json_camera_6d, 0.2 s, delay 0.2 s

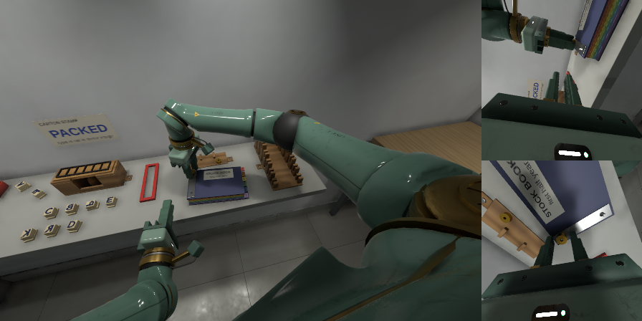R -163 35 605, 0 70 72, -23 70 -68, 32. L -193 124 481, -15 -64 76, 2 76 65, 12. Base. Head -33 46. Camera 514, 0 -70 -72
{"right": {"position": [-0.163, 0.035, 0.605], "rotation": [0.974, 0.163, -0.157, -0.226, 0.699, -0.679], "gripper": 0.032}, "left": {"position": [-0.193, 0.124, 0.481], "rotation": [0.989, -0.108, 0.104, 0.016, 0.763, 0.646], "gripper": 0.012}, "base": [0.000, 0.000, 0.000], "head": [-0.584, 0.799]}

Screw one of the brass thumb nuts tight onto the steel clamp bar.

{"right": {"position": [-0.163, 0.035, 0.605], "rotation": [0.831, -0.398, 0.389, 0.556, 0.596, -0.579], "gripper": 0.032}, "left": {"position": [-0.193, 0.124, 0.481], "rotation": [0.989, -0.109, 0.103, 0.017, 0.765, 0.644], "gripper": 0.012}, "base": [0.000, 0.000, 0.000], "head": [-0.583, 0.799]}
